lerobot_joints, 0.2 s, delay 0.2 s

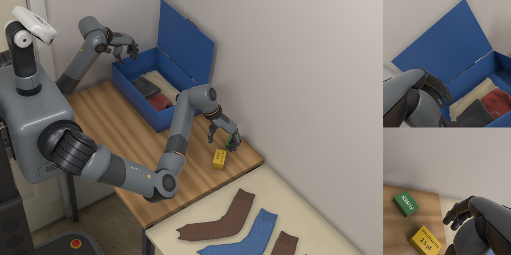R joints 43 26 -38 89 16 -104 74, 638 -167 914, -16 -1 -99, 80 -59 -12, 57, tips 17 10 124, 27 84 125, 6 84 124, -16 84 121. L joints 10 13 1 138 5 -102 14, 499 281 1031, 17 1 -99, -98 -10 -17, 34, tips 17 -21 123, 26 -72 125, 6 -72 124, -15 -72 121. Torso joints 655. Base. Camera -219 -1134 2242, 43 57 -70, 84 -54 7
{"right_j1.pos": 42.8, "right_j2.pos": 26.3, "right_j3.pos": -38.0, "right_j4.pos": 88.6, "right_j5.pos": 16.4, "right_j6.pos": -103.7, "right_j7.pos": 73.7, "right_grip.pos": 60, "right_thumb_x.pos": 17.0, "right_thumb_y.pos": 10.0, "right_thumb_z.pos": 124.0, "right_index_x.pos": 26.9, "right_index_y.pos": 83.9, "right_index_z.pos": 124.8, "right_middle_x.pos": 5.6, "right_middle_y.pos": 84.0, "right_middle_z.pos": 124.4, "right_ring_x.pos": -15.9, "right_ring_y.pos": 84.3, "right_ring_z.pos": 121.3, "left_j1.pos": 10.1, "left_j2.pos": 13.0, "left_j3.pos": 0.8, "left_j4.pos": 138.3, "left_j5.pos": 4.9, "left_j6.pos": -101.7, "left_j7.pos": 14.4, "left_grip.pos": 36, "left_thumb_x.pos": 16.6, "left_thumb_y.pos": -21.2, "left_thumb_z.pos": 123.2, "left_index_x.pos": 25.8, "left_index_y.pos": -71.9, "left_index_z.pos": 124.7, "left_middle_x.pos": 5.6, "left_middle_y.pos": -72.3, "left_middle_z.pos": 124.4, "left_ring_x.pos": -14.8, "left_ring_y.pos": -72.3, "left_ring_z.pos": 121.2, "t1.pos": 655.0, "forward.pos": 0.0, "left.pos": 0.0, "turn_left.pos": 0.0}

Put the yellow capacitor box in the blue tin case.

{"right_j1.pos": 45.8, "right_j2.pos": 22.5, "right_j3.pos": -38.1, "right_j4.pos": 82.8, "right_j5.pos": 15.5, "right_j6.pos": -107.2, "right_j7.pos": 80.4, "right_grip.pos": 60, "right_thumb_x.pos": 17.1, "right_thumb_y.pos": 9.8, "right_thumb_z.pos": 124.0, "right_index_x.pos": 27.1, "right_index_y.pos": 84.1, "right_index_z.pos": 124.8, "right_middle_x.pos": 5.6, "right_middle_y.pos": 84.5, "right_middle_z.pos": 124.4, "right_ring_x.pos": -16.1, "right_ring_y.pos": 84.4, "right_ring_z.pos": 121.3, "left_j1.pos": 10.3, "left_j2.pos": 13.1, "left_j3.pos": 0.8, "left_j4.pos": 138.3, "left_j5.pos": 5.0, "left_j6.pos": -101.9, "left_j7.pos": 14.5, "left_grip.pos": 36, "left_thumb_x.pos": 16.5, "left_thumb_y.pos": -21.3, "left_thumb_z.pos": 123.2, "left_index_x.pos": 25.6, "left_index_y.pos": -71.9, "left_index_z.pos": 124.7, "left_middle_x.pos": 5.6, "left_middle_y.pos": -72.3, "left_middle_z.pos": 124.4, "left_ring_x.pos": -14.5, "left_ring_y.pos": -72.5, "left_ring_z.pos": 121.2, "t1.pos": 654.2, "forward.pos": 0.1, "left.pos": 0.0, "turn_left.pos": 0.0}
